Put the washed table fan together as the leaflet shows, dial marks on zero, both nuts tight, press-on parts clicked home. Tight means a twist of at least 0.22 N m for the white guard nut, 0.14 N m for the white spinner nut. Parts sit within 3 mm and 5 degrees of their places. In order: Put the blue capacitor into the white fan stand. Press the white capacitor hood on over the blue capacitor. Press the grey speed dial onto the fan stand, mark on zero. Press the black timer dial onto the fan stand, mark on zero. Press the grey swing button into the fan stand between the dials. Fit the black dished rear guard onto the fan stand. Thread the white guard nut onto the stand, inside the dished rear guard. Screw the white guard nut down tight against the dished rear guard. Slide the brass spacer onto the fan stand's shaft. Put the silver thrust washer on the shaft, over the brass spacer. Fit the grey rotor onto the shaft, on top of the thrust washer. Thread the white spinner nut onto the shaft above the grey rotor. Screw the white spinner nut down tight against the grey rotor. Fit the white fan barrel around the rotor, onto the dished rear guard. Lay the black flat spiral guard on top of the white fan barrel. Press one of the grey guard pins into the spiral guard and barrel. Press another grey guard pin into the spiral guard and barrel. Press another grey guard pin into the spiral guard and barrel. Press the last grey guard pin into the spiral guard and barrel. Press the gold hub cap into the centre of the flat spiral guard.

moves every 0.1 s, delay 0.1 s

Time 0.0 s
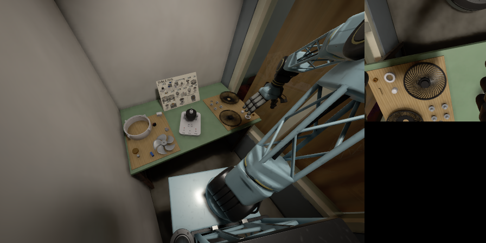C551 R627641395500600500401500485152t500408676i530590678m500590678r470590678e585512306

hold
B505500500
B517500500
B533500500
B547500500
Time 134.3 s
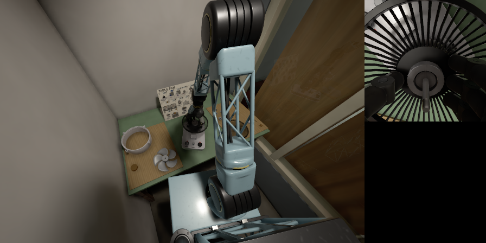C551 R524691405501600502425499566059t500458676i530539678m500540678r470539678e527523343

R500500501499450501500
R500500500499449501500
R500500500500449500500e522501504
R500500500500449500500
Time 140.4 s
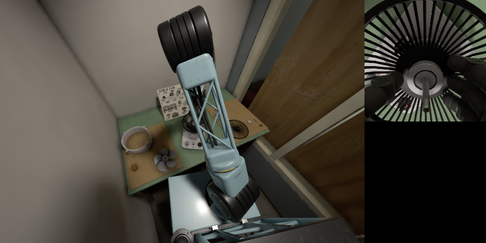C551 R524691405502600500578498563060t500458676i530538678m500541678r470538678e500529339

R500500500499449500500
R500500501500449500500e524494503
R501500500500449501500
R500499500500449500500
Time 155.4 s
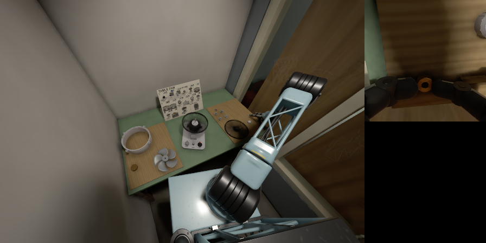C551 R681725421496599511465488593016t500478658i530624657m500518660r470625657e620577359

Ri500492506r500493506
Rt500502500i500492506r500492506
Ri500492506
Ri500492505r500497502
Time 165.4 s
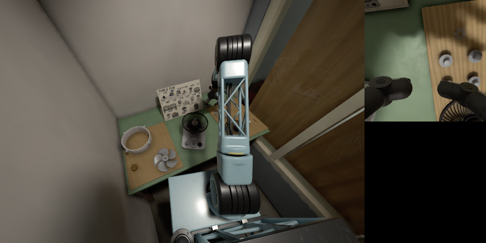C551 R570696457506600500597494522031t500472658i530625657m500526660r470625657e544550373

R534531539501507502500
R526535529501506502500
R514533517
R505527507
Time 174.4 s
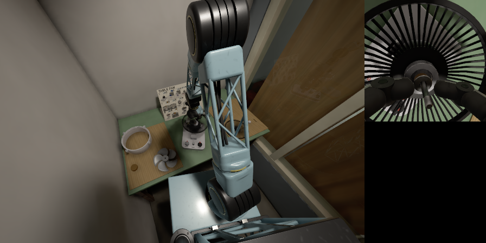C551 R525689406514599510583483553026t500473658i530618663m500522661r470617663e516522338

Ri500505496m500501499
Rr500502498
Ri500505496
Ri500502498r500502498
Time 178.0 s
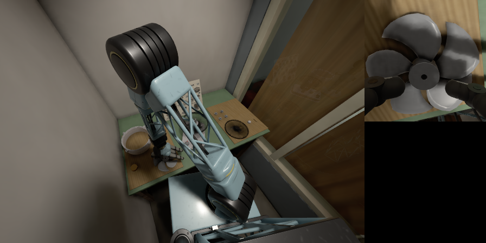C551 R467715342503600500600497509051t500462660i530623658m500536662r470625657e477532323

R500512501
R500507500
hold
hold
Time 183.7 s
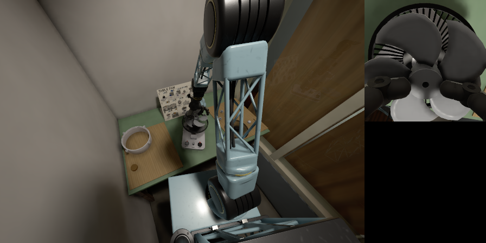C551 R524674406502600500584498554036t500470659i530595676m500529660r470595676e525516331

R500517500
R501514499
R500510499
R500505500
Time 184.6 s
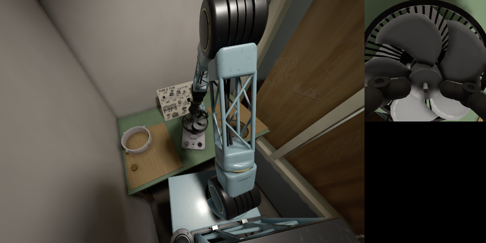C551 R524683405502600500584498554036t500470659i530595676m500529660r470595676e524520337

R500500500
R501495500t500498500m500502500
R501489500t500502500i500529481m500498500r500530481
R505479501500499500500t500502499m500498499
R513475503500498500500t500505498i500521487m500493497r500521487
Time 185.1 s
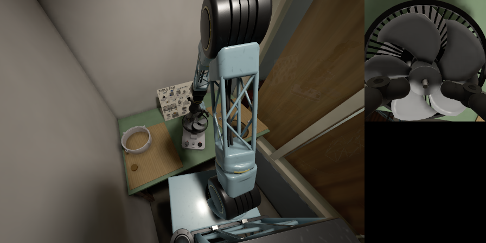C551 R524680405502600500584498554036t500469658i530608669m500529660r470608669e524519335

R534485507500494500500t500502500i500510493m500498500r500509493
R553501511500491499500t500502499i500502499m500496499r500502499
R564513513500489499500t500499501i500502498m500501502r500502498
R565515513500488500500t500500499i500500499m500498500
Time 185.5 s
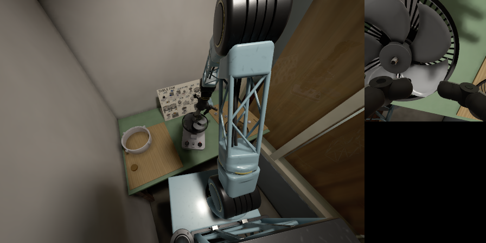C551 R540676408503600501578498562029t500472658i530624658m500525659r470624658e530517333

R565514512501488500500t500499500i500501499m500501501r500502498
R566515513501489499500r500505496
R565515513501489499500
R565515512501489499500r500503497
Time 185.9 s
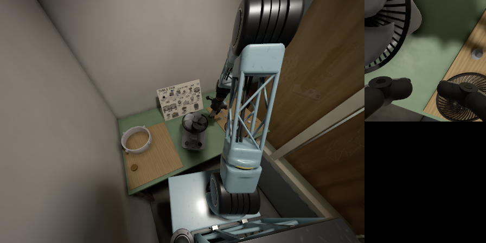C551 R567682414502600501567497575030t500472657i530625657m500525660r470624658e545521342

R566515512501488500500
R566515513501488500500e547517513
R565515513501489499500e547519512
R566515513501489499500e545520510
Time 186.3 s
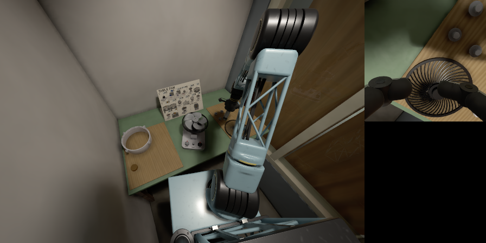C551 R594689419502600502553497585031t500472657i530625657m500525660r470625656e562528349

R565515513502489499500
R565515513502489500500
R565514512502489500500
R565514513501488499500
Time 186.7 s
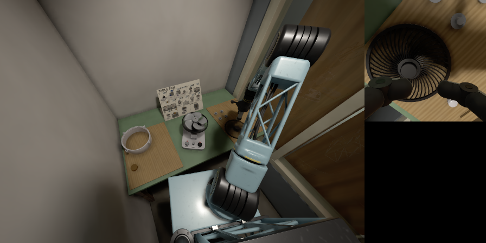C551 R621695424502600504538496592031t500472657i530625657m500526660r470625656e581537353

R566515513501488499500
R564516513501489500500
R557521510502491500500
R545527509502492499500
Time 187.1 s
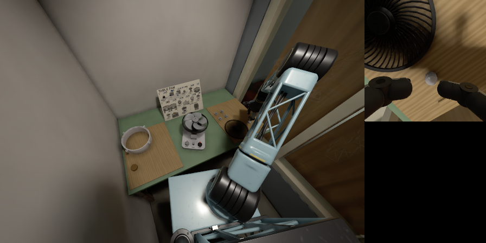C551 R647701429501600504522496597031t500472657i530625657m500526660r470625656e600550355

R525529506
R509526502501498499500
R500516500
hold
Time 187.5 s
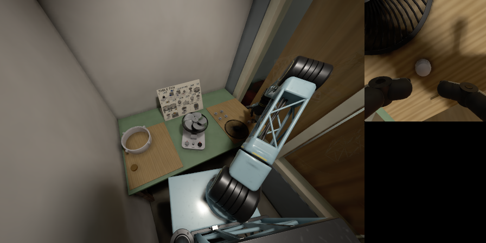C551 R657712431501600505516495599031t500472657i530625657m500526660r470625656e610562358

hold
hold
hold
R499510500
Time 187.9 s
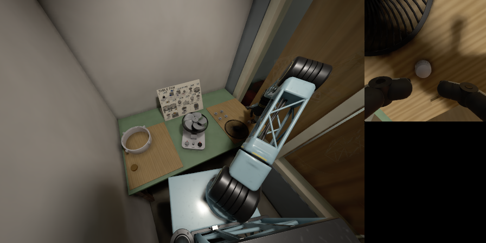C551 R657713431501600506516494598031t500472657i530625657m500526660r470625656e610563358

R499520499
R499524499
R500518500
R500514500
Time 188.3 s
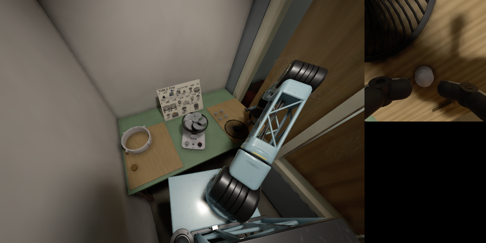C551 R656720431501600506516494598031t500472657i530625657m500526660r470625656e611566360

R500511500500501500500
R500507500
R500503500500500500500
R500500500
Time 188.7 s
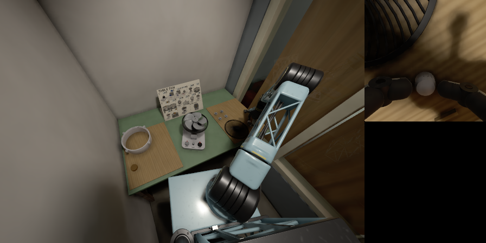C551 R656724431501600506517494598031t500472657i530625657m500526660r470625656e612570361

Rt500502500m500498500
Rt500505500m500495500
hold
Rt500504500m500495500
Rt500503500m500495500
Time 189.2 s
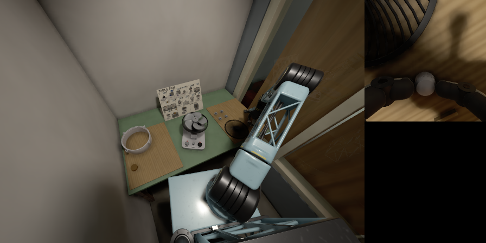C551 R656724431501600506517494598024t500475657i530625657m500522660r470625656e612570361

Rt500498500m500499500
Rt500501499i500497502m500495498r500497503
Rt500504497i500494505m500491495r500493506
Rt500507496i500493506m500488493
Ri500492506m500489494r500493506
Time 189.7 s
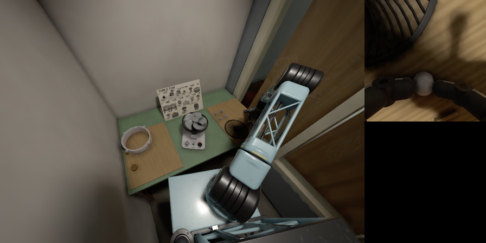C551 R656724431501600506517494598020t500475657i530622659m500519660r470623658e612570361

Rt500509496i500492506m500487494r500492506
Ri500492506r500492506
Ri500492505r500492506
R500499500i500492505r500492505
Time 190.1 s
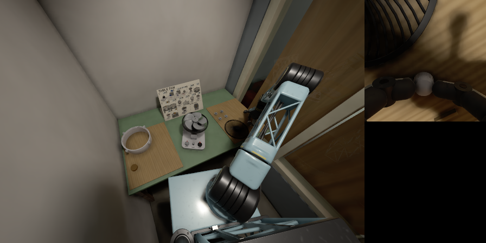C551 R656724431501600506517494598020t500476657i530613666m500519660r470613666e612570361

R500496500i500492505r500492505
R500491500i500492505r500496503
R498480500500499500500i500492505r500495503
R494469499500496500500
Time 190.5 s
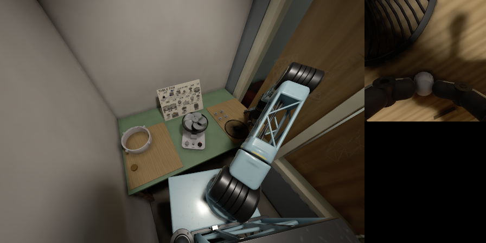C551 R656722431501600506517494598020t500476658i530604672m500519660r470605672e612569361

R481459496500488500500i500497501r500500499
R465457492500478500500r500500499
R450462490499469500500r500499500
R442471488499463500500i500497501r500494503
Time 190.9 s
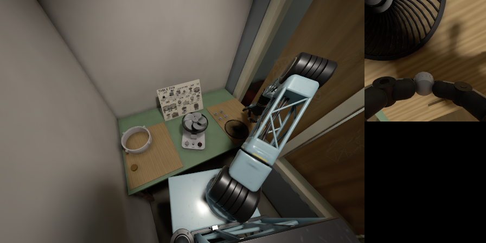C551 R649708429501600506500494600020t500476658i530597675m500519660r470603673e607556355

R438477488499461500500
R438478487499461501500
R437477488499460501500r500496501
R438477488499460500500
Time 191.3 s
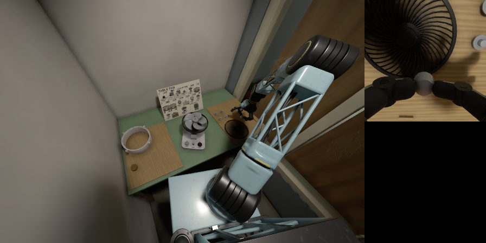C551 R625697425498600505449494586020t500476658i530595676m500519660r470598675e601542347

R437477488499460500500
R437477488499461500500
R437478488499461501500
R437478488498460501500
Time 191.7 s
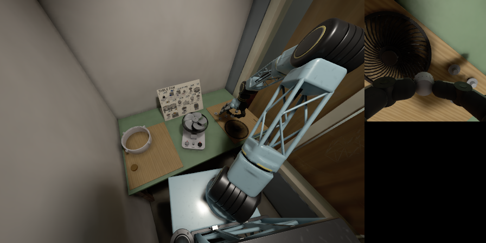C551 R600687420497600503411496545020t500476658i530595676m500519660r470595676e594532340

R437478487499460500500
R437477488499460500500e489487488
R437477487499461500500
R438477488499461501500
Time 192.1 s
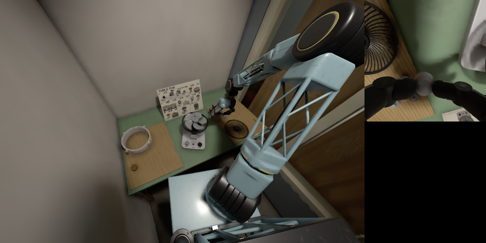C551 R574678415497600500401497490020t500476658i530595676m500519660r470595676e587526334

R438477488499461501500
R437478487499460500500
R437478488500460500500
R438480488500462501500
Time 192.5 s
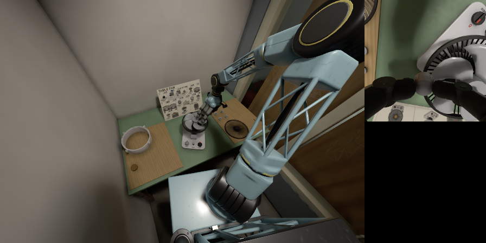C551 R549669409498600498421497439020t500476658i530595676m500519660r470595676e581521331

R446490489499466501500
R457503492499473501500
R475516496499484501500
R490520498500494501500
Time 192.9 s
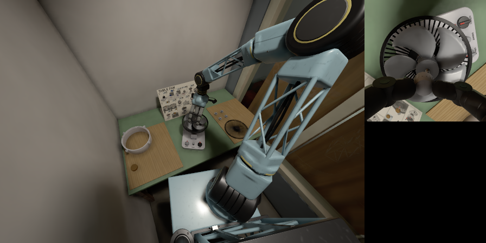C551 R527664405499600497459497409020t500476658i530595676m500519660r470595676e577521333

R499514499
R500505500
hold
hold
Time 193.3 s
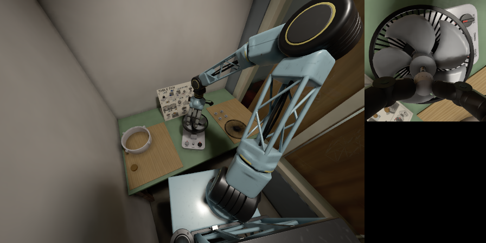C551 R524670405499600497465496407020t500476658i530595676m500519660r470595676e577524338

hold
R501509500
R501516501500500499500
R501518501
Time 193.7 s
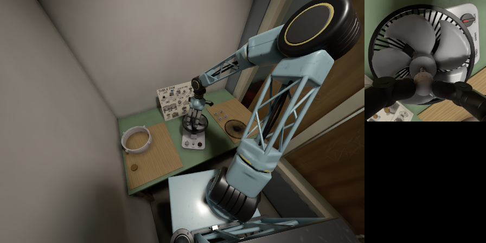C551 R524672405499600497464497407020t500476658i530595676m500519660r470595676e577524339

R500513500
R500510499
R500509500
R500506500
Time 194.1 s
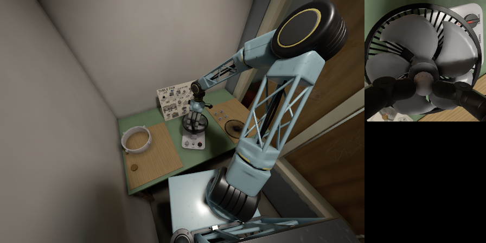C551 R524678405499600497464497407020t500476658i530595676m500519660r470595676e577527343

hold
hold
R500501500501521500500
R500502500501542500500
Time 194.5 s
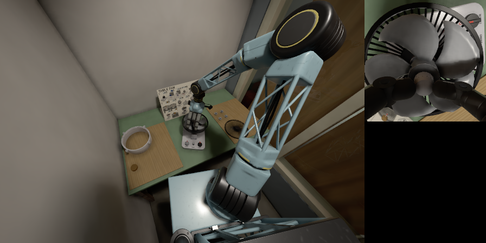C551 R524678405499600497463497407019t500476657i530595676m500519660r470595676e577528343

R500502500500553500500
R500502501500554500500
R500502501500553500500
R499501501500553500500
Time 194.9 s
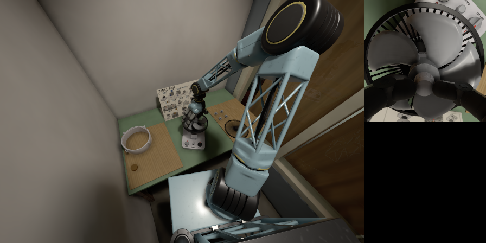C551 R524679405498600499410497456020t500476657i530595676m500519660r470595676e567523341

R500501501500553500500
R500501501500553500500
R500501501501553500500
R500502501501553500500e477495497
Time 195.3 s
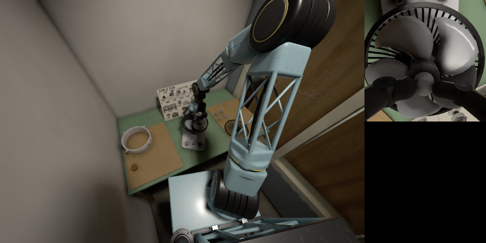C551 R524678405497600501404497529020t500476657i530595676m500519660r470595676e557520339

R500502501500552500500
R501502501500552500500
R501501501500551500500
R501501501500551500500
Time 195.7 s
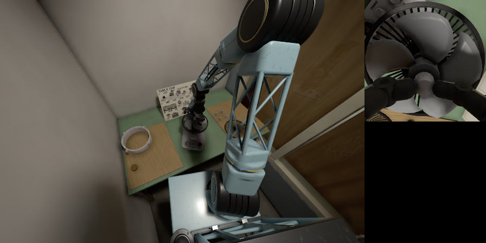C551 R524679406499600503449497586020t500476657i530595676m500519660r470595676e548518337

R501501501500550500500
R501501501501550499500
R501501501501551499500
R501501501500551500500
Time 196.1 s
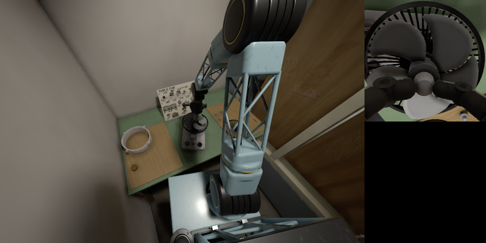C551 R524679406501600503518497598019t500476657i530595676m500519660r470595676e538517335

R501501501500551500500
R501501501501552500500
R501501500501553500500
R502501500501553500500
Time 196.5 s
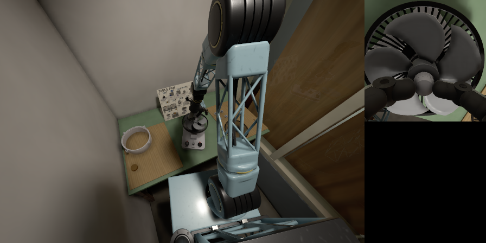C551 R525679406503600502579497561019t500476657i530595676m500519660r470595676e529517334

R501501500500553499500
R501501500500553499500
R501502500500553500500e481505500
R501501500500553500500
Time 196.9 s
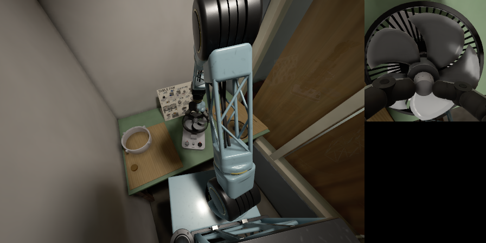C551 R525679405503600500599497490019t500476657i530595676m500519660r470595676e519519334

R501501500500553500500
R501502500500552499500m500488495r500500501
R501501500500540499500
R501501500500520500500
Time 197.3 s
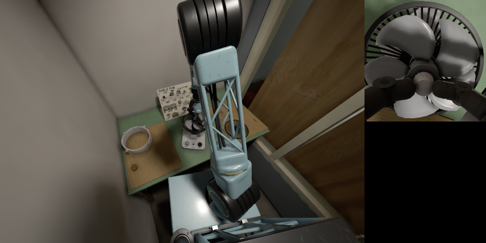C551 R525679405503600498567497426019t500476657i530595676m500519660r470595676e511520333

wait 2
Rt500507497m500491496
Rt500502499m500497499
Rt500499500m500501500
hold
Rt500499500
R500500500t500498500m500501500
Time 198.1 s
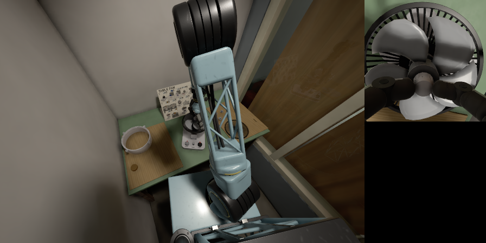C551 R525679405502600498559497420021t500475657i530595676m500520660r470595677e509521333

Rt500498500m500502500
Rt500497500m500502500
R500500500500495500500t500498500
R500500501500477500500t500499500i500505497m500502500r500506497
R500500501500459500500t500502501i500516491r500517491
R501500501500449500500i500520488r500521487
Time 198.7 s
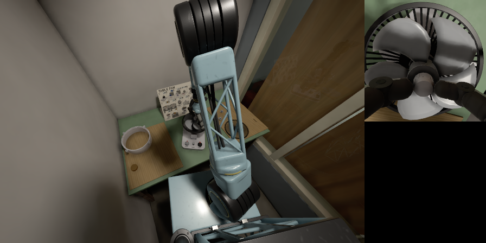C551 R525679405503600498569497428026t500472657i530595676m500522660r470596676e511521333

R500500500500447500500i500520488r500520486
R500500500500447500500i500512491r500514489
R500499500500448500500t500501500i500509493
R500499501500448500500
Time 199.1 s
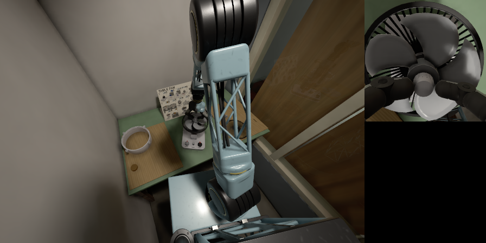C551 R525679405504600500600496494026t500474658i530618663m500523660r470618662e519519334

R500500500499448500500
R500501500499448500500t500501500
R500500500500448500500
R500499500500449501500t500502499
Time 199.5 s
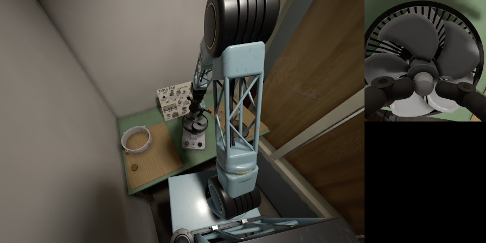C551 R525679406503600502577496564026t500474658i530622659m500523660r470622659e527518334

R500500500499450501500
R500500501499451500500e526500504
R499500500500451500500
R500500500500451500500t500501500
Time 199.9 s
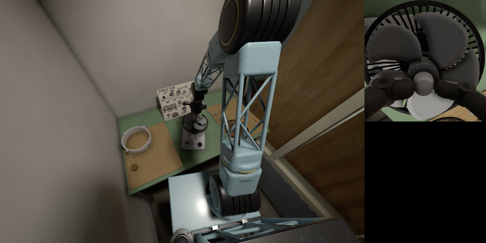C551 R524679406501600503514497599025t500475658i530622659m500523660r470622659e537517335

R500500500499450501500
R500500500499450501500
R500500500500451501500
R500501500500450500500
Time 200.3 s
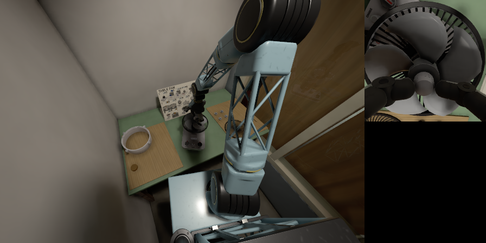C551 R524679406499600502446498584025t500475658i530622659m500523660r470622659e547518336

R500500499500449500500
R500500499499448500500
R500500499499448500500
R500501500499448500500t500499500
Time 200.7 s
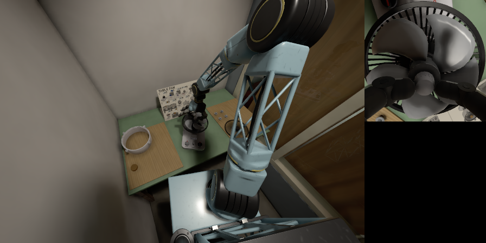C551 R524679405498600501403498526024t500475658i530622659m500523660r470622659e556519338

R501500500500448500500
R501500500500448501500
R500500499499448500500
R500500500499448500500i500501499r500501499e528513508
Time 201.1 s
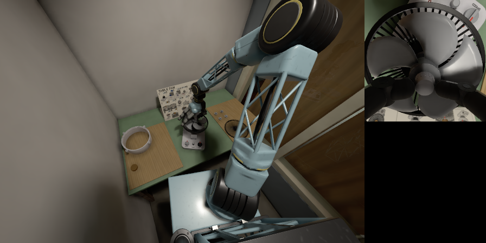C551 R524679405498600499412498453025t500475658i530622659m500523660r470622659e566523341

R500500500500449500500t500501500i500502498m500499500r500502498
R501500500500463500500t500504500i500502498m500496500r500502498
R501501500500483500500t500505500m500495500
R499501500m500495500
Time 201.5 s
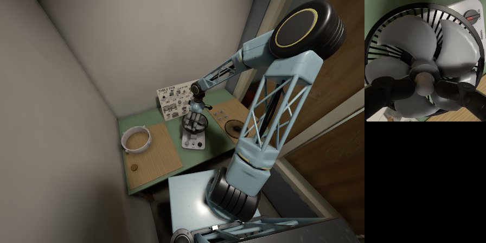C551 R524679405500600497461497408023t500475658i530624657m500522660r470624657e576527343

Rt500500499m500499499
Rt500503498i500498503m500494497r500497503
Rt500506496i500495505m500489494r500494505
Rt500508496i500493506m500487493r500493506
